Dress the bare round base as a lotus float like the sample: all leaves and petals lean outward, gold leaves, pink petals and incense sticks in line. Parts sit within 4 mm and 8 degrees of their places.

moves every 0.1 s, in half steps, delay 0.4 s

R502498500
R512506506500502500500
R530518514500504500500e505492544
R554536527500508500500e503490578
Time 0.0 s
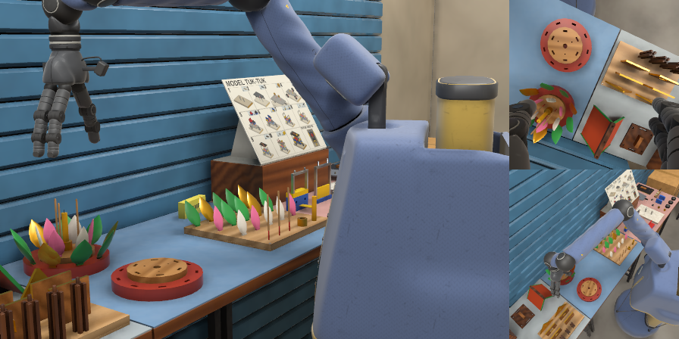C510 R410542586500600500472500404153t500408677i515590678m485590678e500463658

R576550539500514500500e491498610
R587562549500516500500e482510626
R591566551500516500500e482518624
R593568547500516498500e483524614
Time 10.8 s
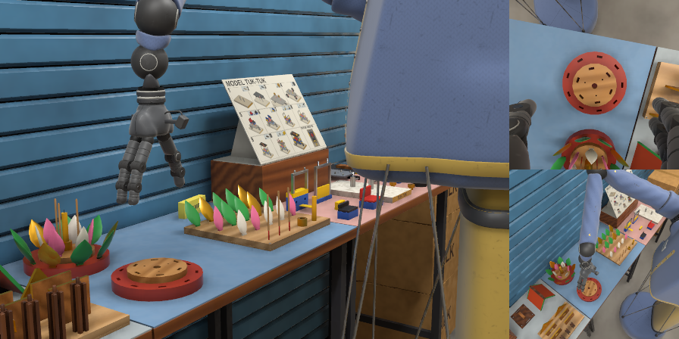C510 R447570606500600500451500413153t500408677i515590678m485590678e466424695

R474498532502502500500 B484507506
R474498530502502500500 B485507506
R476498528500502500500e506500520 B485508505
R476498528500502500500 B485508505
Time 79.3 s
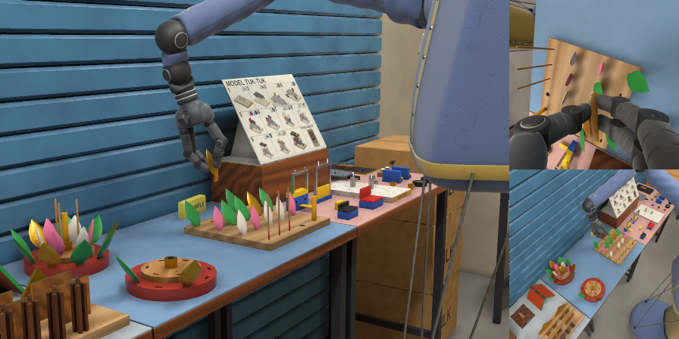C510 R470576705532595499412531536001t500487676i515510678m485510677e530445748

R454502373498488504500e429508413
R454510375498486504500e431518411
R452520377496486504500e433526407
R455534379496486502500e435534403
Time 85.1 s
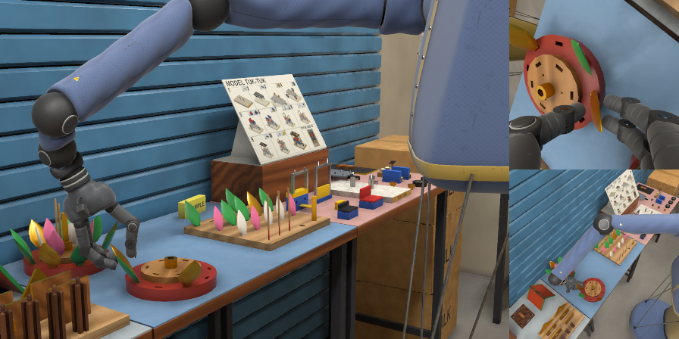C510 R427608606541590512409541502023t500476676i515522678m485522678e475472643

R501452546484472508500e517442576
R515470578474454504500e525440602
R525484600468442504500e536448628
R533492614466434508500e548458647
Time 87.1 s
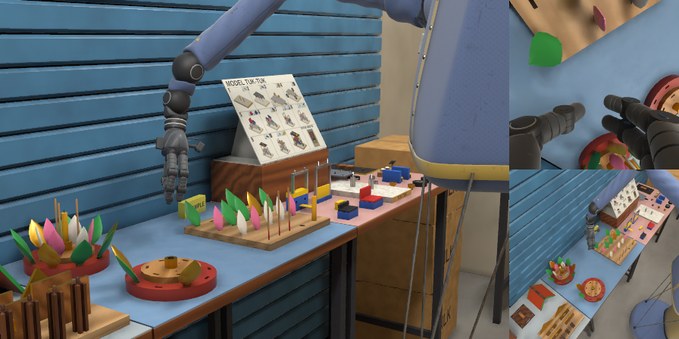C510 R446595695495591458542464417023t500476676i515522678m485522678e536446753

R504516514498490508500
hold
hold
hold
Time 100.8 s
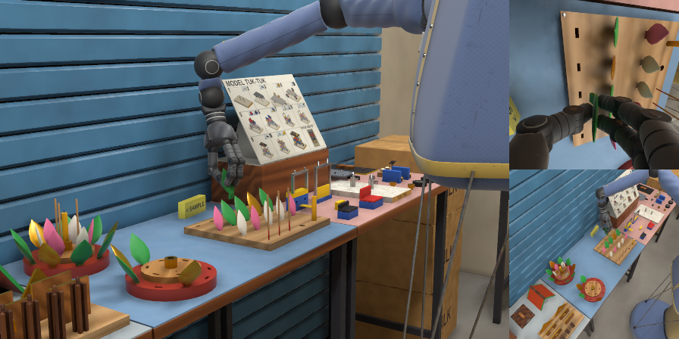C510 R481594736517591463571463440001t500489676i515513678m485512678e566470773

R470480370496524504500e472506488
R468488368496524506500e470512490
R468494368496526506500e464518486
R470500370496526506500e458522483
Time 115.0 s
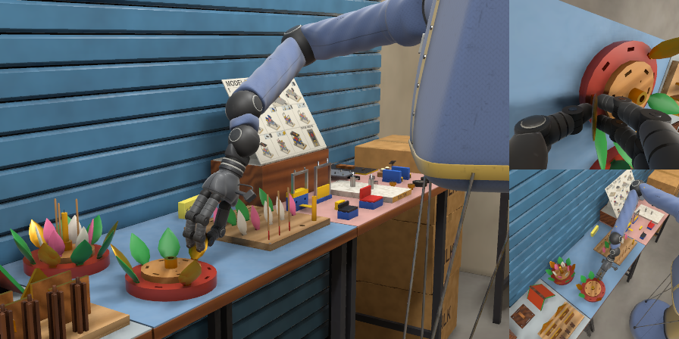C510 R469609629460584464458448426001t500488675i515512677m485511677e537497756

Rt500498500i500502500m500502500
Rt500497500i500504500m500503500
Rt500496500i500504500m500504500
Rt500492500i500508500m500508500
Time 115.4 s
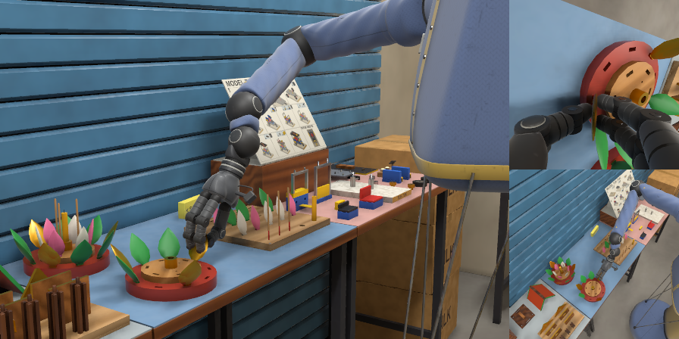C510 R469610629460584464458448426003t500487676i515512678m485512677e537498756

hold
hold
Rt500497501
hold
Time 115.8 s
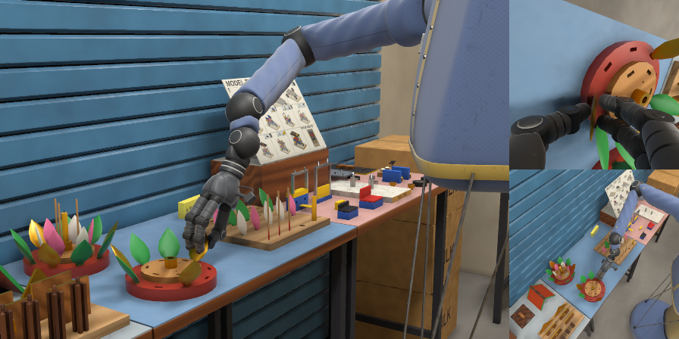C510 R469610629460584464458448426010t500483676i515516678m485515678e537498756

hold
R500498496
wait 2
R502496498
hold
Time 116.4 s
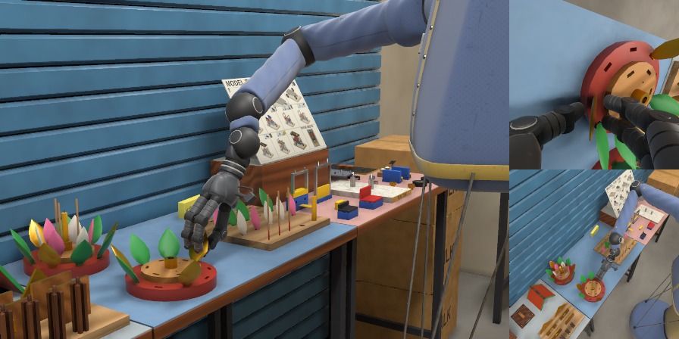C510 R469610628460584464458448426023t500476677i515522678m485521678e537498756

R504492500502500500500
R506484502506500496500
R508472506512500492500
R508462510518500490500
R510454514524500488500e446434467
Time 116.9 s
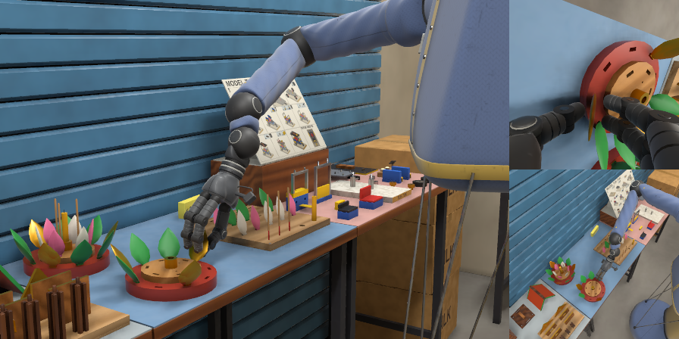C510 R469610628460584464458448426023t500476677i515522678m485521678e537498756

R512448516528500484500e433422457
R512444532522506482500e460426474
R515446556508520482500e514446514
R517458588498536480500e557464547
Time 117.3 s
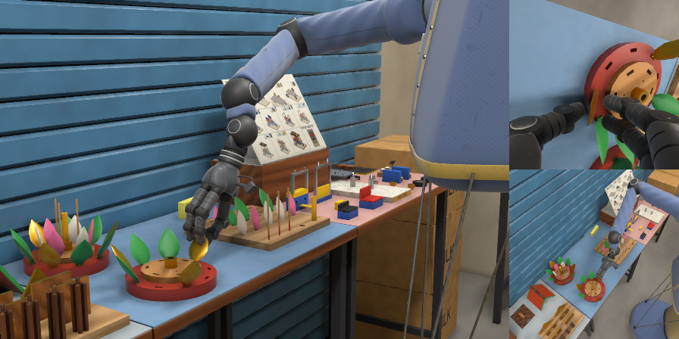C510 R471603631466590474455460420023t500476677i515522678m485521678e530489752

R517476614492552474500
R516490628490562470500
R516496632492564468500
R514500634494566468500
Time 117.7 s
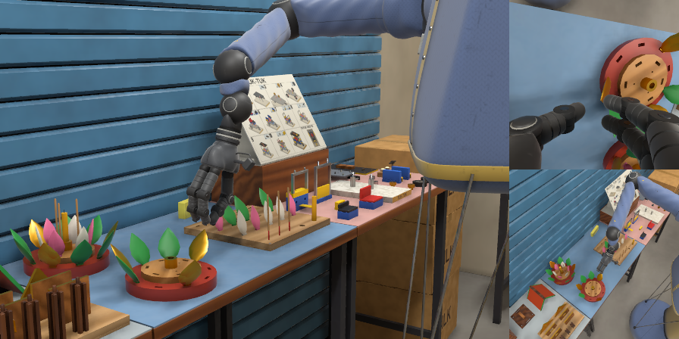C510 R474594641475595483443471423023t500476677i515522678m485522678e527478751

R516502632498566468500e568486537
R518502632500566468500e558486529
R514502632502566470500e552494525
R516506634504566470500e544502519
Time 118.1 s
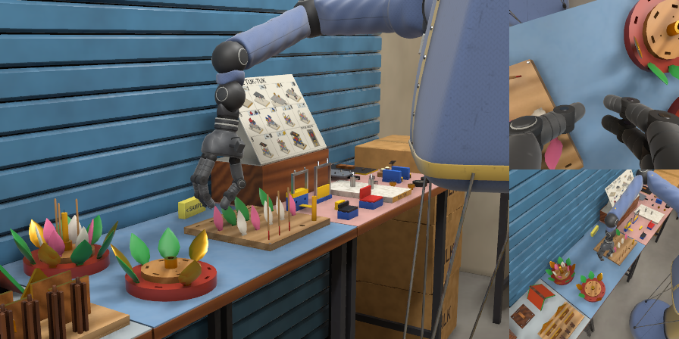C510 R477593668488598484411482457023t500476677i515522678m485522678e545476763

R516508634508566470500e530502514
R516508626510562472500e516496504
R513510614512556474500e502484502
R511514588510544480500e494486498
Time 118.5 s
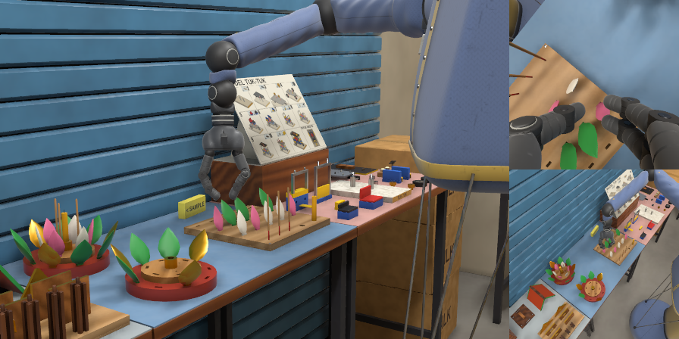C510 R481594697503599484400503505023t500476677i515522678m485522678e559474770

R507522558508530486500
R504520530506516492500
hold
hold
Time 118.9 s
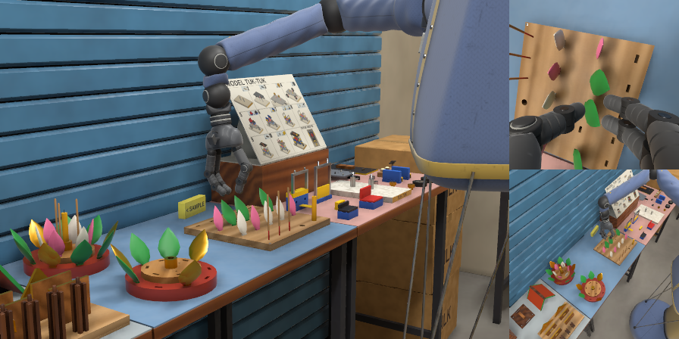C510 R485597724517597485416522550023t500476677i515522678m485522678e565472772

hold
hold
R504504496500500498500t500505500i500497501m500497501
R508514494496500494500i500496501m500496501
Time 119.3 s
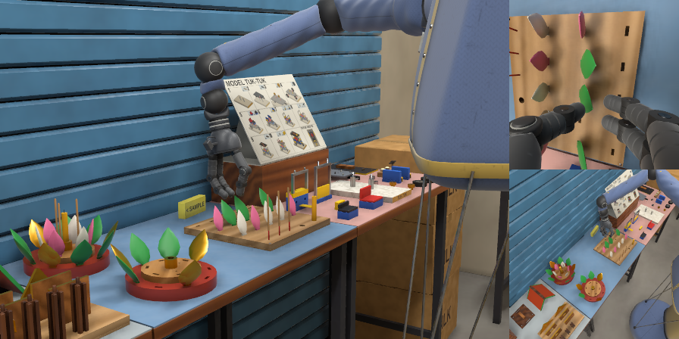C510 R486600729519597486421524556023t500476677i515522678m485522678e564473772

R514526490492500490500i500495500m500496500
R518532486490502486500t500504499i500497499m500497499
R518534484490502486500t500501500m500499500
R516532486490500486500t500504500i500496500m500496500
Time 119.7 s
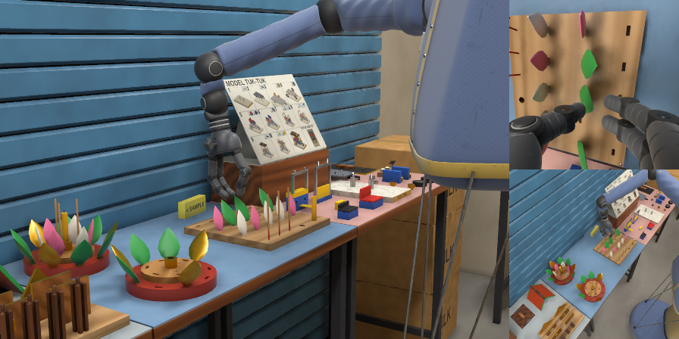C510 R486601728520597486421525556020t500478677i515521678m485521678e563473772

R516524490492500488500t500504500i500496500m500496500
R512518492494500492500t500505500i500496500m500495500e474510490
Rt500505500i500495500m500495500
Rt500499500i500496500m500495500
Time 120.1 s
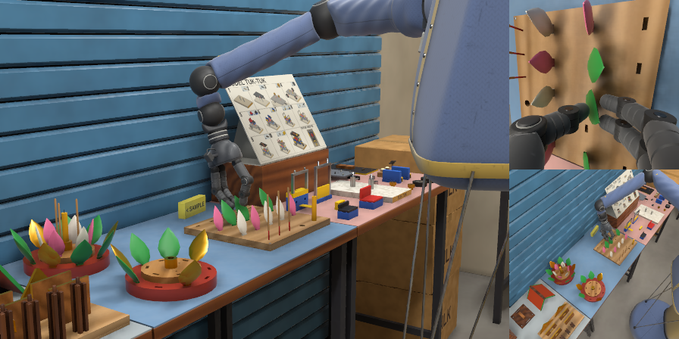C510 R489608726529593478424536554013t500482676i515517678m485517678e558478770

Rt500499500i500496500m500495500
Rt500505498i500498499m500498499
R502498496t500511496i500496498m500496498
Rt500516493i500493496m500493496
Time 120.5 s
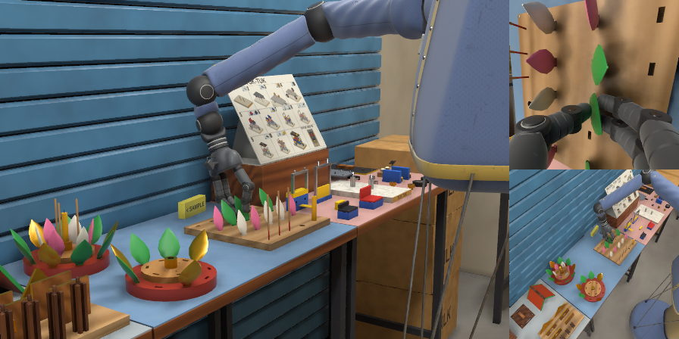C510 R491612725534591475426542553004t500486677i515513678m485512678e555480768

R502496498t500515494i500491496m500490496
R500488498t500514494i500490496m500490496
R500480498
R500470498
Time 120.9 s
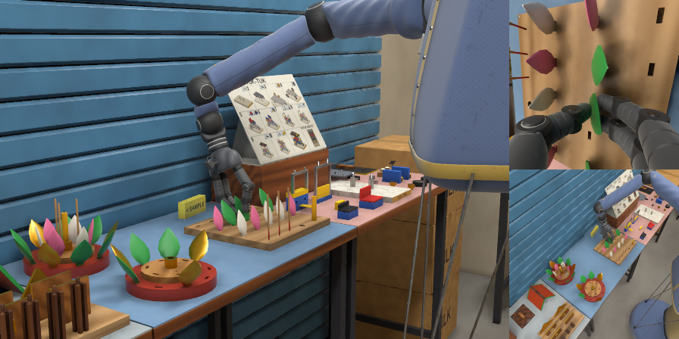C510 R491612724534591475426542553002t500487676i515511678m485511678e555479768

R502464496500498500500e496476500
R502454488498490504500e498460500
R500446476494480508500e502458502
R497450456488460518500
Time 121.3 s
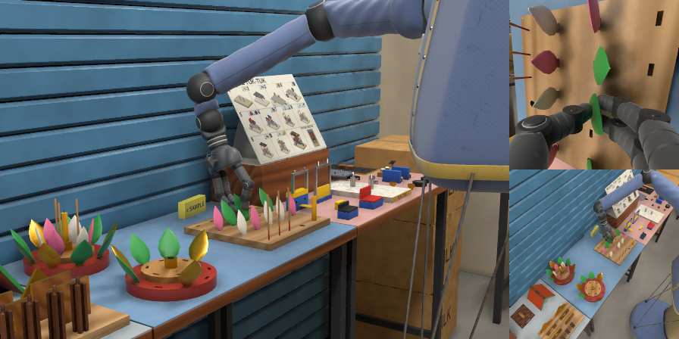C510 R491610724534591475426542553001t500488676i515511678m485511678e555479768

R497460436484440526500
R497462422482428530500
R495462418482422530500e494476496
R493462416484420530500
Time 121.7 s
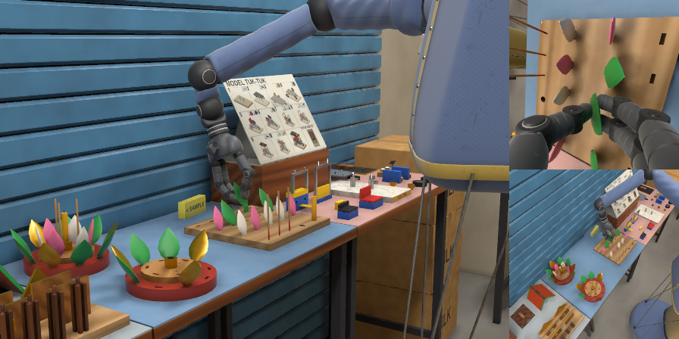C510 R491599720531592476416538538001t500488676i515511678m485511678e557470769

R495462416486420530500
R497468416488418530500
R495472416490418530500
R495480416492418528500
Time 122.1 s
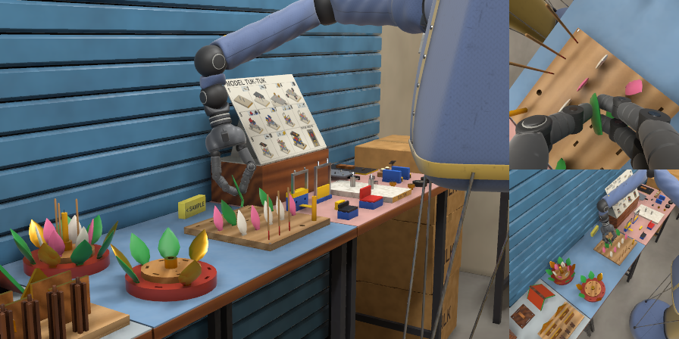C510 R489593705523595480403521489001t500488676i515511678m485511678e557467769

R495490418496418528500
R495494416498416528500
R495496416500416526500e456490473
R495496416502416524500e452486471
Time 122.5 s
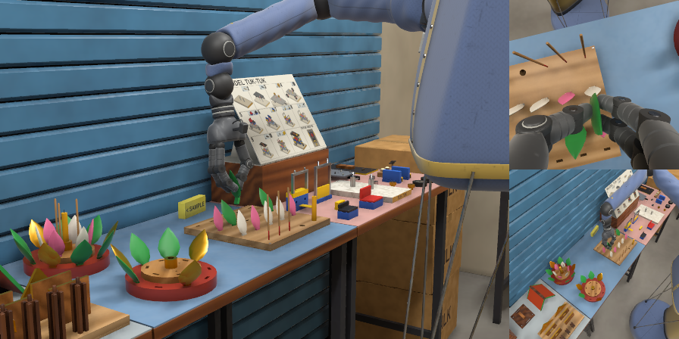C510 R487587688513598484425499434001t500488676i515511678m485511678e554463767

R495496418504418524500e452490469
R497498416506416524500e443490459
R497500416508416522500e441492457
R495500416510416522500e437492449
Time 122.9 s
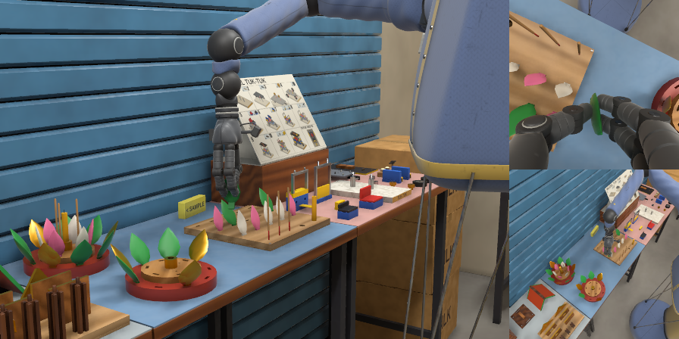C510 R485587671502599488479489403001t500488676i515511678m485511678e544461761

R495504416514416522500e431496441
R495512416516416522500e427502433
R495522418518418520500e427508429
R497528418520416518500e425510419
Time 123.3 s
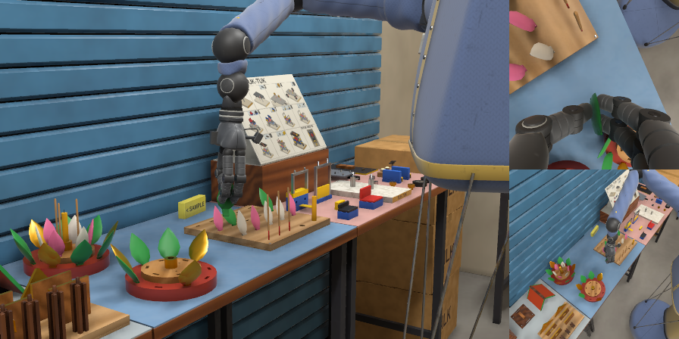C510 R484587654492599492541496409001t500488676i515511678m485511678e531458752

R497528416522418518500e425514411
R497530416524418518500e425514401
R497530418526422516500
R497526428526430514500
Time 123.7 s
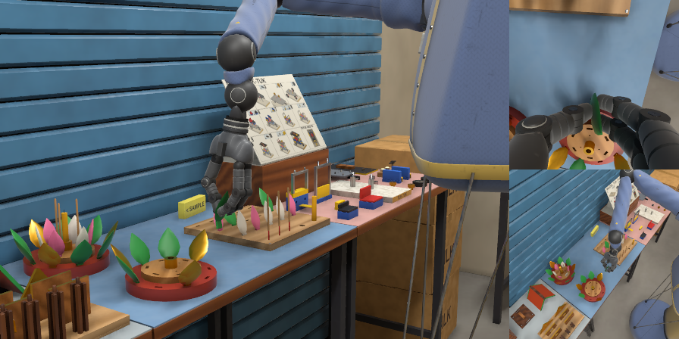C510 R482591636481598496586515451001t500488676i515511678m485511678e514457736

R497522442522442512500
R500524460516462508500
R502526478508480504500
R502518490502492502500
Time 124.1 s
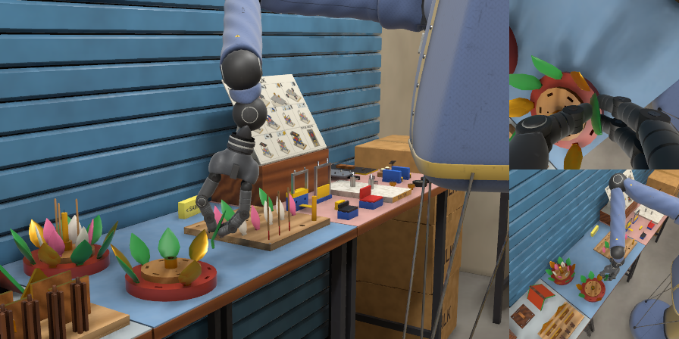C510 R480598619471596500595529511001t500488676i515511678m485511678e496459714

R502504496500498502500
hold
hold
R498506496504502496500
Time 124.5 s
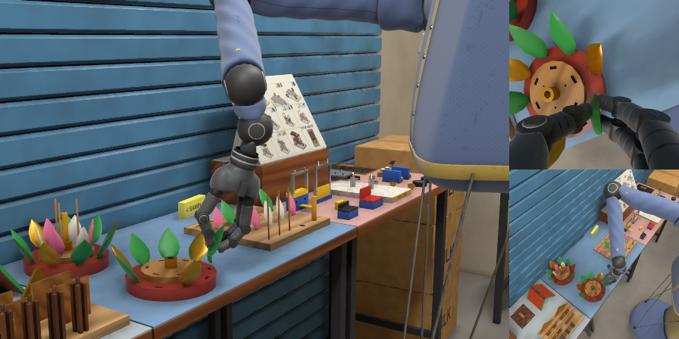C510 R479603612467594502588530537001t500488676i515511678m485511678e489463700

R496512494506504492500e492500480
R496512494
R500506496
R500502496500500498500
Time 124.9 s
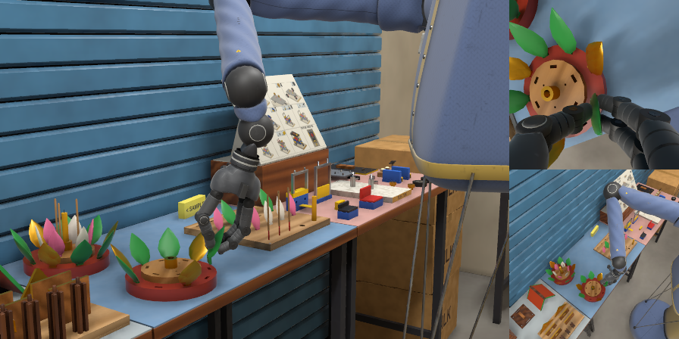C510 R479603612466594502588531537001t500488676i515511678m485511678e488464699

R500502494498500500500
R504502500490500504500t500512495m500489495
R508506508482500508500
R508510514476500512500
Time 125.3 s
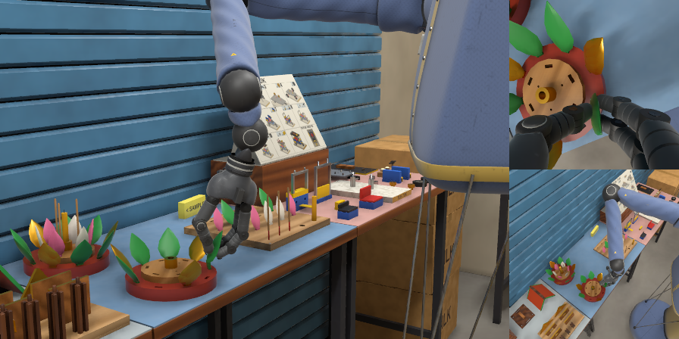C510 R478606612470595505589527536001t500488676i515511678m485511678e487464696

R508512514476500512500
R506508508484500508500
R504500502
hold
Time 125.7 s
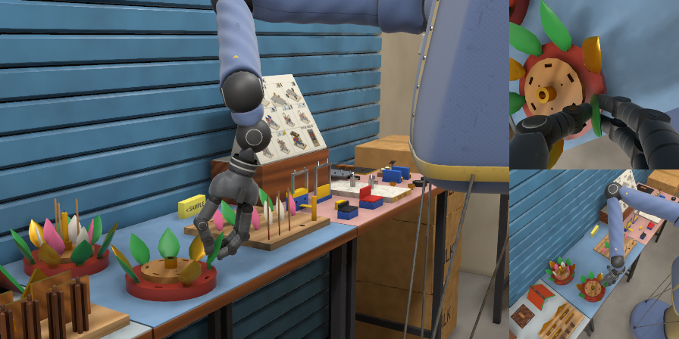C510 R479607612466594497588533534001t500488676i515511678m485511678e490467703

hold
R502500498
R502504500t500509497i500492497m500492497
R502506500t500503499i500497499m500497499
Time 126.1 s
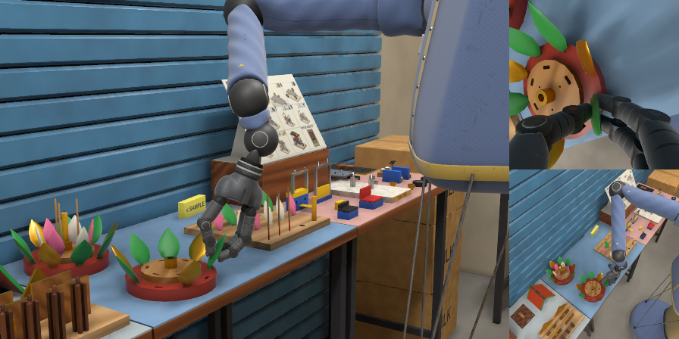C510 R479609614462592488586540531001t500488676i515511678m485511678e497474717

R502506498t500499500i500501500m500501500
Rt500498500i500502500m500502500
Rt500497500i500503500m500503500
Rt500496500i500504500m500504500
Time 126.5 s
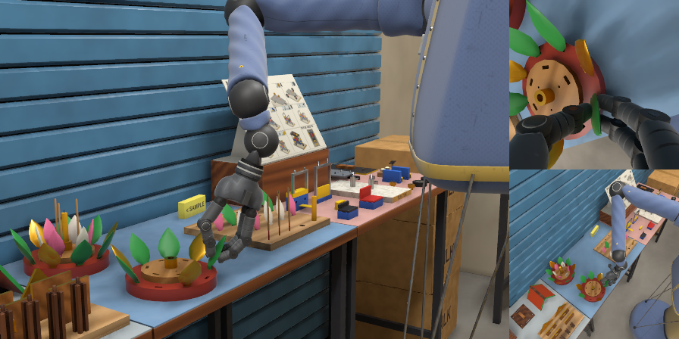C510 R479609614462592488586540530002t500487677i515512678m485511678e498475718

Rt500491500i500509500m500509500
Ri500507500
hold
Ri500502500
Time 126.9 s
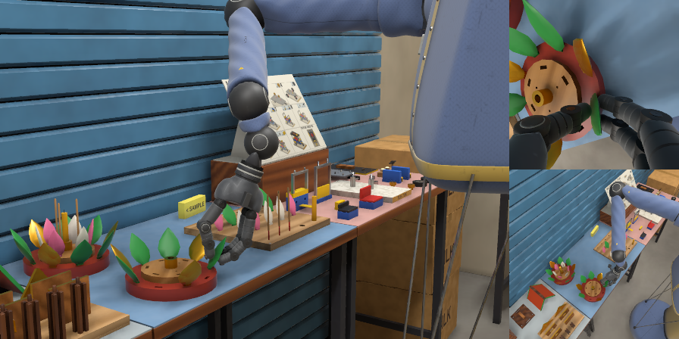C510 R479610614462592488586540530007t500484677i515514678m485513678e498476718

R502496498500500498500
R506488498502500496500
R510478500504500492500
R514468502506500486500e496456490
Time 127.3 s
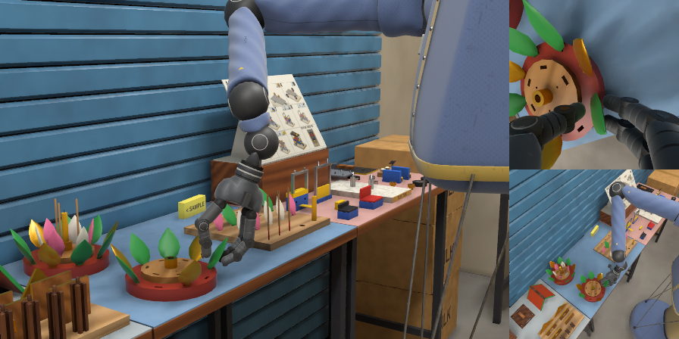C510 R479610614462592488586540530023t500476677i515521678m485521678e498476718

R518460504506500482500e496446488
R522450506508500480500
R524446514508502478500
R516446540502510482500
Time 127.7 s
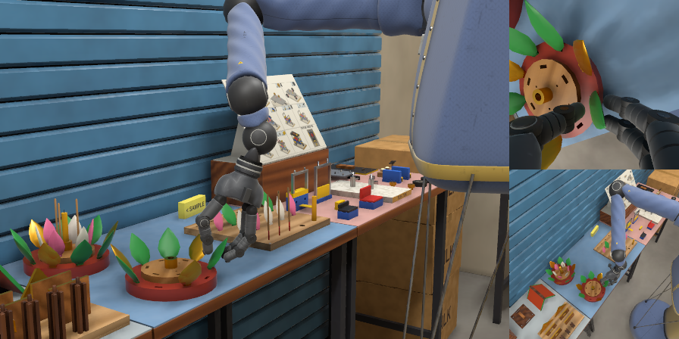C510 R481608614466593489588536531024t500476677i515522678m485522678e497473717

R509452572496518486500e565458587
R499470602492526490500e587464609
R491486614490530490500e599484615
R485496620490532488500e612506623
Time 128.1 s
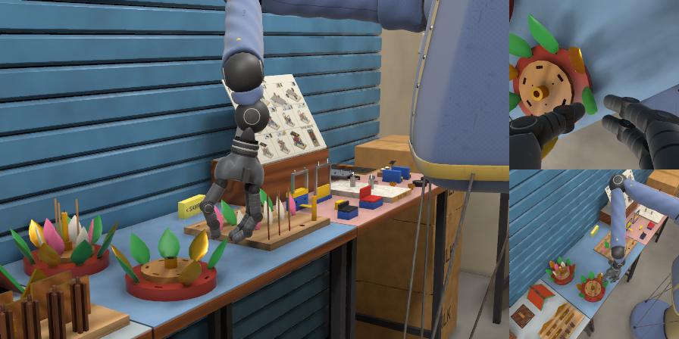C510 R485597617479598494593522531024t500476677i515522678m485522678e497461715

R484496624490534486500e615512615
R486500630490536486500e617516603
R486502632490536488500e615516589
R486504634492538486500e609518579
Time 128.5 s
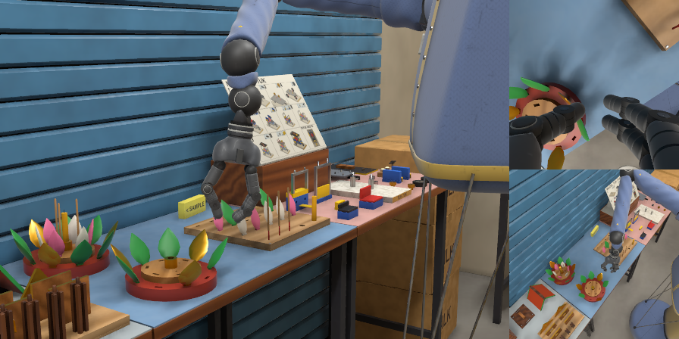C510 R484593642486598490599515508024t500476677i515522678m485522678e520454741

R484502634492538486500e601524565
R484504634492536486500e597554559
R486508634494536484500e587558551
R486510632494536484500e564534533
